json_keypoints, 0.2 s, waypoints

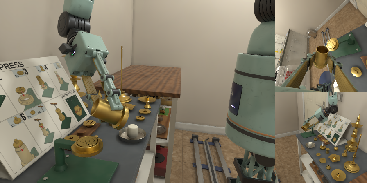R 538 343 161, -57 52 -64, 63 -23 -74, 51. Camera 361 801 344, 20 -94 -26, -98 -22 3
{"arm": {"points": [606.4, 281.0, 237.8, 516.2, 351.1, 186.9, 560.5, 334.7, 134.6]}}

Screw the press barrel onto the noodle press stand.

{"arm": {"points": [612.9, 288.1, 244.0, 523.0, 355.8, 192.4, 569.1, 359.5, 152.9]}}
